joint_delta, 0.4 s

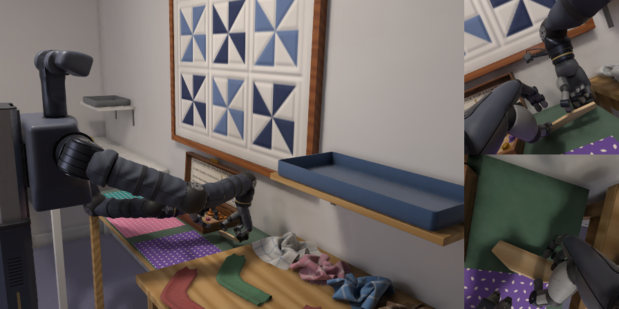R joints 64 27 -67 59 70 -91 52, 581 -188 42, -63 29 -72, 66 -30 -69, 26, tips 16 19 107, 17 75 108, 6 45 62, -11 43 56, -22 42 51. L joints 24 1 -63 94 -48 -59 84, 543 -130 92, 64 -30 -71, -75 -6 -65, 26, tips 15 -26 124, 23 -67 125, 7 -67 125, -10 -40 66, -21 -39 60. Torso joints 630. Base. Camera -215 -1473 705, 52 82 -23, 85 -53 1

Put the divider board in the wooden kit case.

R502493503485507492499484t501505499i501495499m500499500r500499500l500500500 L505486502456483521526499t500500500r500500500l500499500 B500500500
